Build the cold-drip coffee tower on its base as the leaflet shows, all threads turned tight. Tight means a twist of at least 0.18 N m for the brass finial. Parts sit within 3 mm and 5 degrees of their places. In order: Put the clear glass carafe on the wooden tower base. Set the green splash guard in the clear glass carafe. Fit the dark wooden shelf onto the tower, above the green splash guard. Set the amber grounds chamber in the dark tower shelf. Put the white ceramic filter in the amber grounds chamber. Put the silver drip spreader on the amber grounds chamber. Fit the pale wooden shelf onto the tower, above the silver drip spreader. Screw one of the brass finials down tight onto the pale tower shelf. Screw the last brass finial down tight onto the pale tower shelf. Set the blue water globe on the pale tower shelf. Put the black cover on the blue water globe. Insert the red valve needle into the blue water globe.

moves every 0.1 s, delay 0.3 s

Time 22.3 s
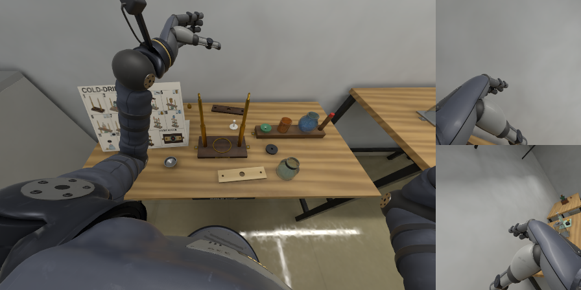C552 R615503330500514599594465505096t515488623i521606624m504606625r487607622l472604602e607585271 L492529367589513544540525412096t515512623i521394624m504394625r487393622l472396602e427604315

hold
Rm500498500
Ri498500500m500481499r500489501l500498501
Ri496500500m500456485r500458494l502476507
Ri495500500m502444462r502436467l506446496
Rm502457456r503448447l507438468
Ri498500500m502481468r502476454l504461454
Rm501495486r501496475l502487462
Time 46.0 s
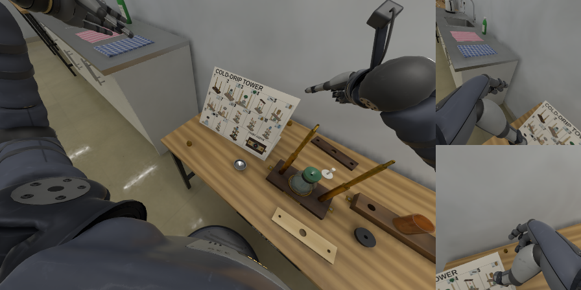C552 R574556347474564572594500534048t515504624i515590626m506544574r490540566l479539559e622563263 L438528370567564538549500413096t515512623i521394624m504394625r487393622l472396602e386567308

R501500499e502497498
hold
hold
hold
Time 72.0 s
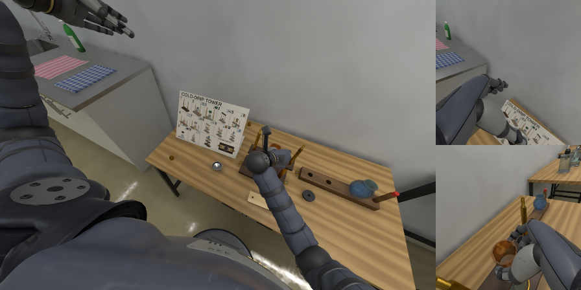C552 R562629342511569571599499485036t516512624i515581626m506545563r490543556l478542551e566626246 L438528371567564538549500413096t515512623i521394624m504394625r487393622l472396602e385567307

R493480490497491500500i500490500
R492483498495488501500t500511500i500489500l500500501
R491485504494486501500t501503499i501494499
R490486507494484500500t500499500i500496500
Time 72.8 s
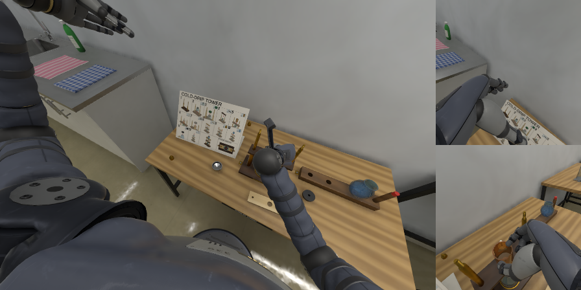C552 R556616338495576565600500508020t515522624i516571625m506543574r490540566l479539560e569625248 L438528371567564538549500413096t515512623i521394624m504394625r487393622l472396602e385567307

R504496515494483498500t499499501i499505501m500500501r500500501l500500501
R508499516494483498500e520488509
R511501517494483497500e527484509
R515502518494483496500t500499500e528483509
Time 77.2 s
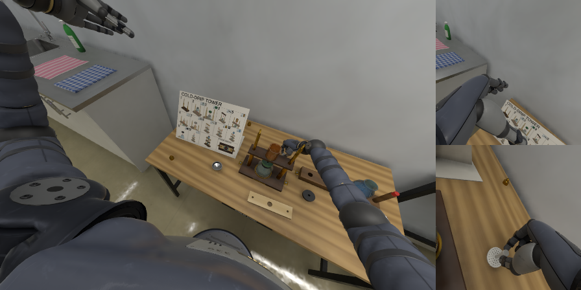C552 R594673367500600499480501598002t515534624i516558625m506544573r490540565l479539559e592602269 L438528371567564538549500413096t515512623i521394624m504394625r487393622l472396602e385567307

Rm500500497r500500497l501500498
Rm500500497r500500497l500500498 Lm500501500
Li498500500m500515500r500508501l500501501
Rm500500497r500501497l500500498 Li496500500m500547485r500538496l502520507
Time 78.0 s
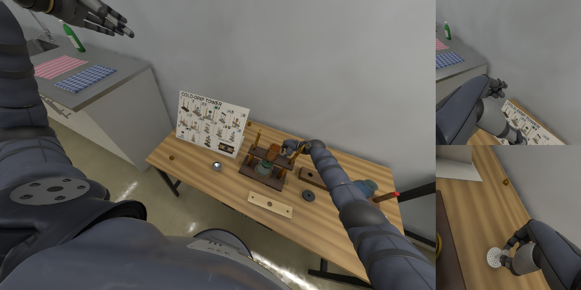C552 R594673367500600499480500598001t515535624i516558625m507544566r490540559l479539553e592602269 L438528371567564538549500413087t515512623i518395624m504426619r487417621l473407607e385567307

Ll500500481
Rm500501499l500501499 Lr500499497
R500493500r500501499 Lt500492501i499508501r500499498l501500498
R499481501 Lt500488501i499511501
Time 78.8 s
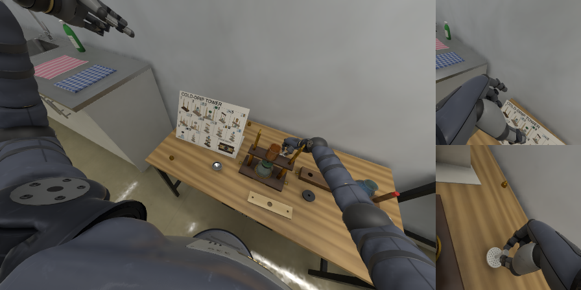C552 R594668367500600500480500598002t515535624i516558625m507545563r490542556l478541551e594602268 L438528371567564538549500413058t515503624i515404625m506457575r490459566l479461560e385567307

R484453512500507500500 Lt500498500i500501500
R483451503500508500500 Lt500492500i500507500m500500499
R484452492500508500500 Lt500502499i500497499m500500501r500500501
R485453484500508501500 Lt500502500i500498500m500500501r500500501
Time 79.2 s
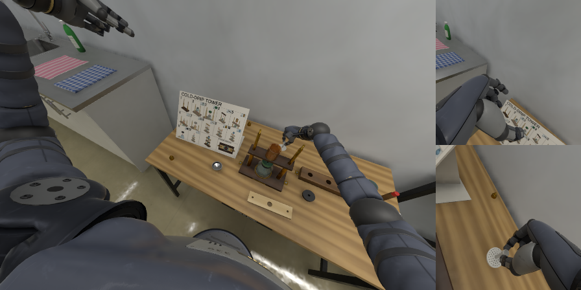C552 R589650373500600500488500599002t515535624i516558625m507545563r490542556l478541551e597598270 L438528371567564538549500413046t515496625i515412626m506457574r490460566l479461560e385567307

R485455479499508501500
R484456476499508500500
R481458474499506500500
R479462471499503500500e509494496
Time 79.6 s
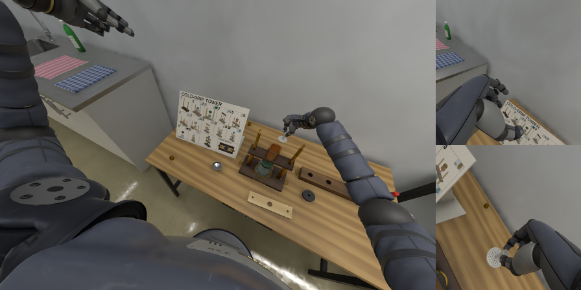C552 R581627368500600500502500600002t515535624i516558625m507545563r490542556l478541551e601595268 L438528371567564538549500413048t515496624i515410625m506457575r490460566l479461559e385567307

R476469469499499500500e509496495
R472479466499493501500e507500493
R472491468499490501500
R476503475499490500500
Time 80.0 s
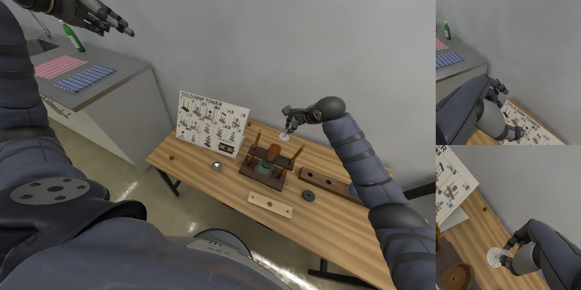C552 R574612357500600500508500600002t515535624i516558625m507545563r490542556l478541551e604594266 L438528371567564538549500413048t515497625i515410626m506457575r490460566l479461559e385567307

R484509484499492500500
R492509493t503516495r500501499
R498507498
hold
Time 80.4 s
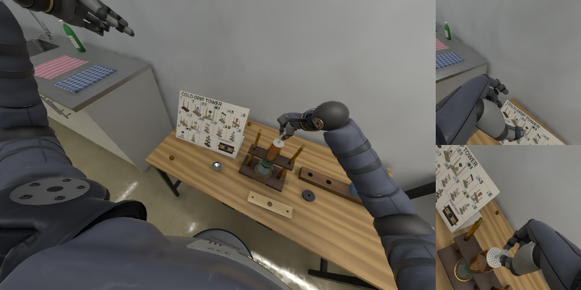C552 R563609345500600500495500600002t515535624i516558625m507545563r490542556l478541551e607595263 L438528371567564538549500413048t515497625i515410626m506457575r490460566l479461559e385567307

hold
hold
R499501499501499500500
R499502498502499500500
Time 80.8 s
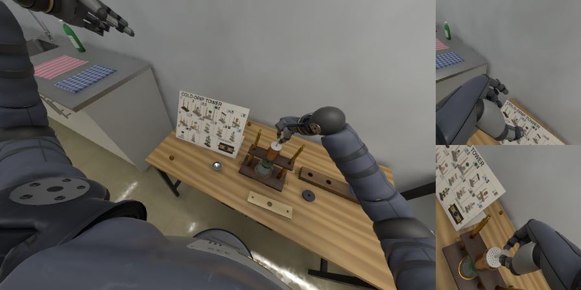C552 R562611344500600499493501600002t516535624i516558625m507545563r490543556l478541551e606597261 L438528371567564538549500413048t515497625i515410626m506457575r490460566l479461559e385567307

R500505498502500500500
R501507499
R501509500
R501510500
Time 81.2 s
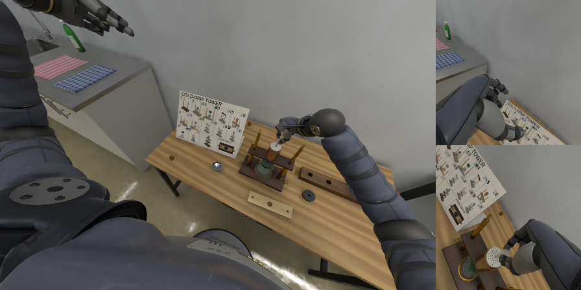C552 R562612344500600501492499600002t516535624i516558625m507545563r490543556l478541551e607597260 L438528371567564538549500413048t515497625i515410626m506457575r490460566l479461559e385567307

R500511500
R500513500
R500515500
R501516500
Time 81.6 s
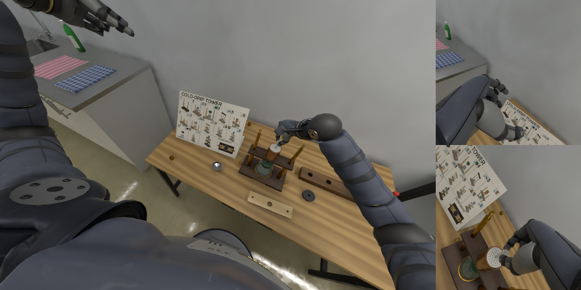C552 R562615344500600502493498600002t516535624i516558625m507545563r490543556l478541551e607599258 L438528371567564538549500413048t515497625i515410626m506457575r490460566l479461559e385567307

R501516500
R500515499
R500513499
R501510500
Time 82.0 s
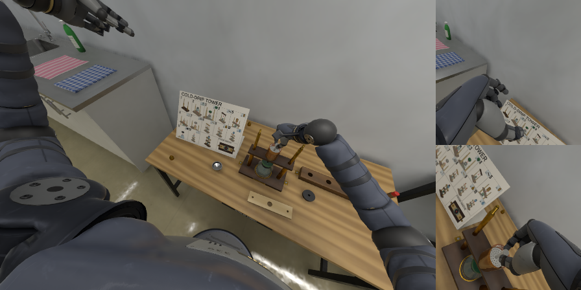C552 R562620344500600502493498600002t516535624i516558625m507545563r490543556l478541551e606600257 L438528371567564538549500413048t515497625i515410626m506457575r490460566l479461559e385567307

R501507500
hold
hold
hold
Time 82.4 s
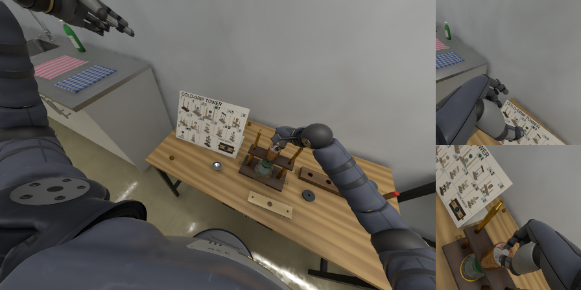C552 R562624344500600502493498600002t516535624i516558625m507545563r490543556l478541551e606602255 L439528371567564538549500413048t515497625i515410626m506457575r490460566l479461559e385567307

R500501500t501508497i501492497
R500500500t501500500i500499500
R500500500t500498500i500501500
R500499500t500498500i500503500
R500495500t500497500i500504500
R500491500t499503499i500497499m500498511r500497510l501498509
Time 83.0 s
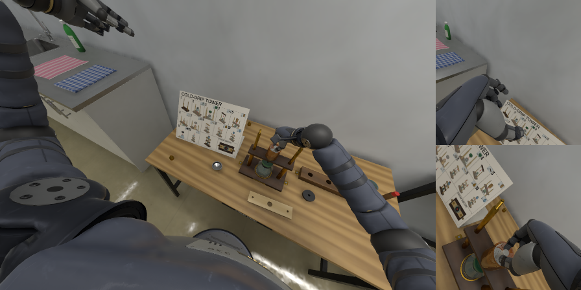C552 R562624344500600502493498600004t516533624i516559626m507545563r490543556l478541551e606602255 L438528371567564538549500413048t515497625i515410626m506457575r490460566l479461559e385567307

R500491501t500510497i501490497m500498509r500498509l501498507
R500493501t500517495i502483495m500499504r500499504l501499503
Rt499502501i499498501m499501504r500500503l500500503
Rl500500502
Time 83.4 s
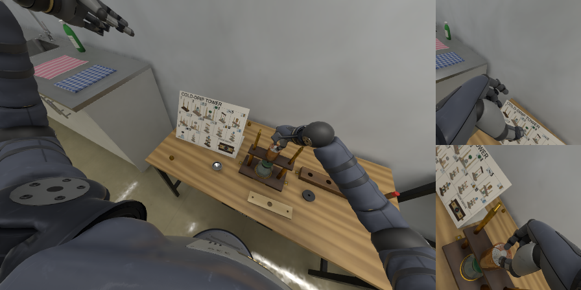C552 R562621344500600502493498600004t516533624i516560625m507543568r490541560l479540555e606601256 L438528371567564538549500413048t515497625i515410626m506457575r490460566l479461559e385567307

Rt499498502i499501502
Rt500502501i500497501m500500501
R500504499t500505500i500495500
R500507500t500505500
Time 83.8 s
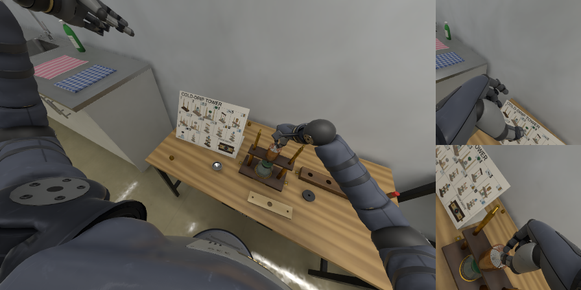C552 R562620344500600502493498600000t515538624i516555625m506544574r490540565l479539559e606601256 L438528371567564538549500413048t515497625i515410626m506457575r490460566l479461559e385567307

R501509500t501507497i502492497m500500499
R501511500t502514495i503485495m500500497r500500497l500500497
R501512500l501500497
R501511501t501509498i500495498m500500497r500500497
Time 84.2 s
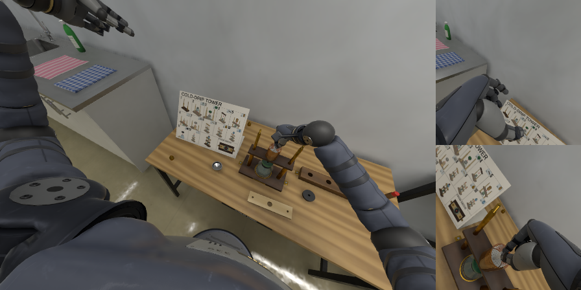C552 R562621344500600502493498600000t515540625i517552626m506544574r490540566l479539559e606601256 L438528371567564538549500413048t515497625i515410626m506457575r490460566l479461559e385567307

R501511501t501514496i500490496m500500497r500501498l500501498
R501511500t502519493i501484493m500500497r500500497l500500498
R501509500t502520492i502482492m500500497l500500498
Rt503519493i503481492m500500497r500500497l501501498
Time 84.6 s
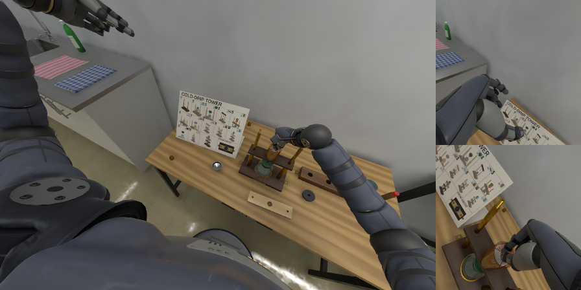C552 R562625344500600502493498600000t515540625i518550625m506544571r490540563l479539557e606602255 L438528371567564538549500413048t515497625i515410626m506457575r490460566l479461559e385567307

Rm500500497r500501497l501501498
Rm500500497l500501498
Rt502504499i501497499m500501498r499501499
Rt502503499i500498499m500500502r499500502l500499502
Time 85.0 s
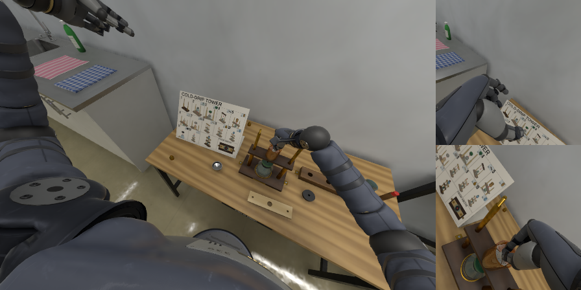C552 R562626345500600502493498600000t513542624i517551625m506544567r490540559l479540554e606603255 L438528371567564538549500413048t515497625i515410626m506457575r490460566l479461559e385567307

R501504500t503510497i502491497m500500504r500500504l500499503 L502502501
R501493499t503519493i503481492m500500502r500501501l500500501 L506513502500498500500
R500481497499501500500t503518493i503482492m500500499r500501499l500501499 L512527502499495501500
R495473490500504503500t502505498i500495498m501500500r500501500l501500500 L516539501499494501500
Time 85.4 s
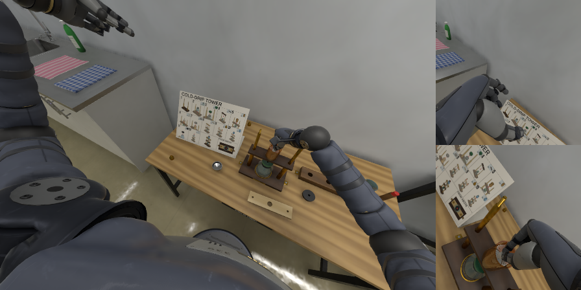C552 R562626345500600502493498600000t514542624i517552626m506544566r490541559l478540554e606603255 L439528371567564538549500413048t515497625i515410626m506457575r490460566l479461559e385567307

R489474480500507506500t502480502i498520502m500499504r500500502l501499503 L519546498500494501500
R485480470500511509500t502465501i497536501m500500506r500501504l500499503 L520549496500494501500
R482487464500513510500t501463500i498532500m500500506 L521550496499494501500
R485494464500514511500i499523498m500500502r500500502l500500502e499512480 L521551496499495500500
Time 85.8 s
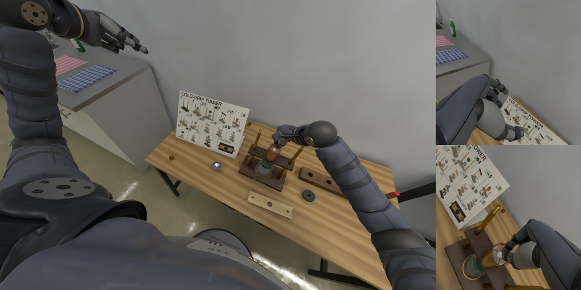C552 R560618341497600502497498600000t513542624i518552626m506544567r490542560l479540554e606601255 L444541371564565542555500416048t515497625i515410626m506457575r490460566l479461559e386574306

R490500466501515511500m500500502r500500502 L521551495500496500500
R498507468502515511500r500499501 L521551495500496501500
R503512469502515511500r500499501l500500501 L521551494500496501500
R509517471503515510500 L520550494500496500500e509525480
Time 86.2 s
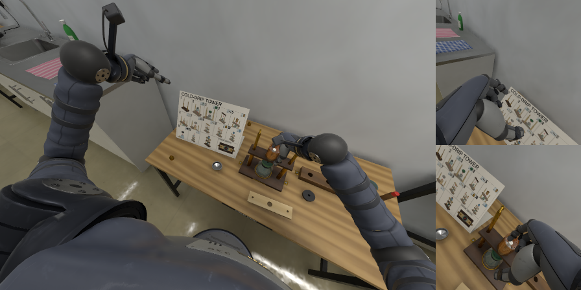C552 R553613327482598505517498599045t515506625i515587626m506543573r490542563l478540558e605606249 L452563370560565546562500421048t515497625i515410626m506457575r490460566l479461559e390589301

R513521473503515509500r500499501 L520550494499497500500e509523480
R517525475504515509500 L520551493499497500500e511523479
R519526476505515509500r500499501l501499501 L519551492500497500500e513523476
R520527476505515508500 L519551491500497501500e514523476
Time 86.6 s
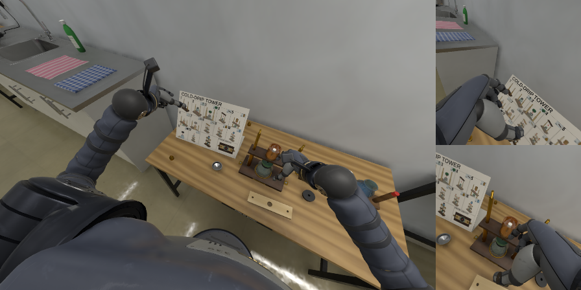C552 R556620313468594516541499591048t515503624i515590626m506544574r490541565l478540559e606613226 L462587367556566550566500425048t515497625i515410626m506457575r490460566l479461559e396603290

R518526477506515508500 L519550490500497501500e515521476
R515526479507516508500 L518550489500496500500e516520475
R512525480507516508500 L517550487500497500500e516518473
R508523480507515507500 L517551486500497500500e515516473
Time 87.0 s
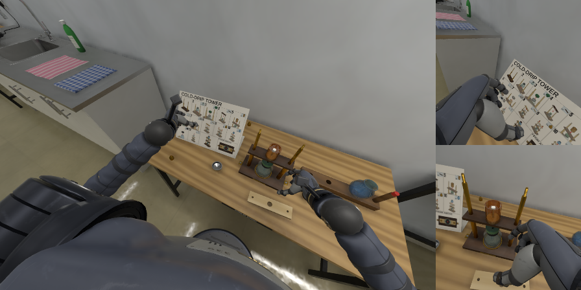C552 R563630304462588529559499581048t515503624i515590626m506544574r490540566l479539560e606612206 L470607364554566552569500428048t515497625i515410626m506457575r490460566l479461559e400611283

R506521481508515507500 L516550484500497500500e515514474
R504520482508515507500 L515550482499498500500e515512474
R502519482508515507500 L515549481499498500500e515510475
R499516484508513506500 L514549481500498500500e516509476
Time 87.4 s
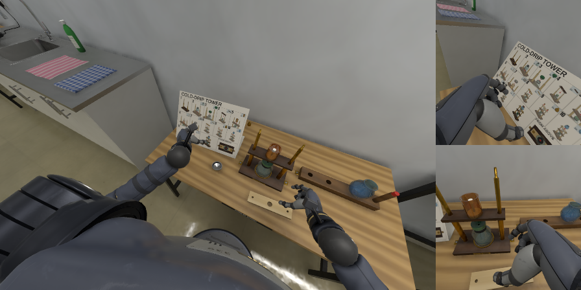C552 R568640296461579547576499565048t515503624i515590625m506544574r490540566l479539560e598610184 L477629359551566554573500431048t515497625i515410626m506457575r490460566l479461559e407619271

R498514487507511504500 L514549480500498501500e516508478
R498510491506509503500 L514549480500498501500e518508481
R498507493505507502500 L515547482499498500500e519507485
R499505496503504501500 L513540487499498500500e517506490
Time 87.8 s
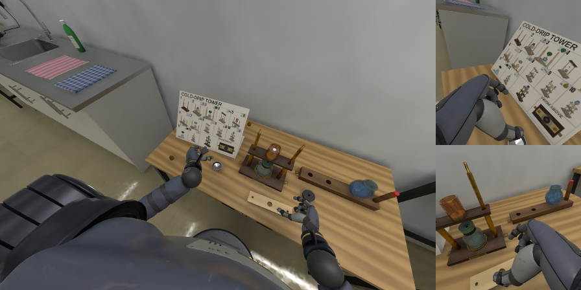C552 R568647290465569563587500549048t515503624i515590625m506544574r490540566l479539560e580610169 L483650350550567556575500433048t515497625i515410626m506457575r490460566l479461559e413624260

L511531492
L508520497
L505511500
hold
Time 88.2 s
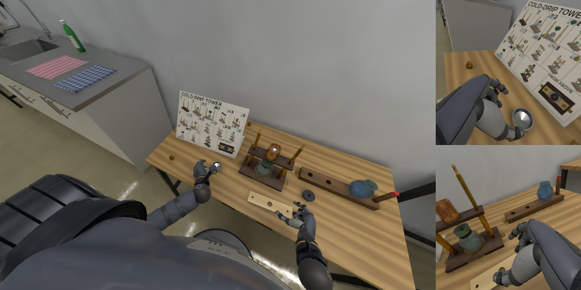C552 R568649287469564570591500541048t515503624i515590625m506544574r490540566l479539560e565610164 L489669344548567557577500436048t515497625i515410626m506457575r490460566l479461559e421627254

L500501500
hold
hold
L504506506
